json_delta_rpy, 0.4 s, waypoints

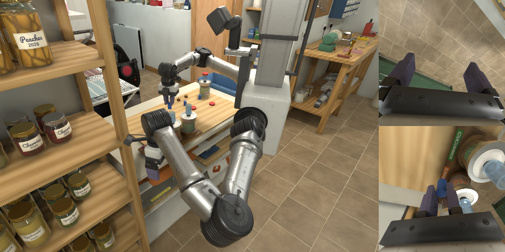R 471 -27 202, 0 0 -100, -100 -2 0, 20. L 299 449 223, 0 0 -100, 0 -100 0, 94. Base. Camera 27 944 756, 27 -79 -56, -95 -32 0

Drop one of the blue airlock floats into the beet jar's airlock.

{"right": {"position": {"x": -3.5, "y": 149.8, "z": 42.7}, "rotation": {"roll": 0.3, "pitch": -0.1, "yaw": 0.2}, "grip": 0.09}, "left": {"position": {"x": -0.1, "y": 0.1, "z": 0.0}, "rotation": {"roll": -0.1, "pitch": 0.0, "yaw": 0.0}}}
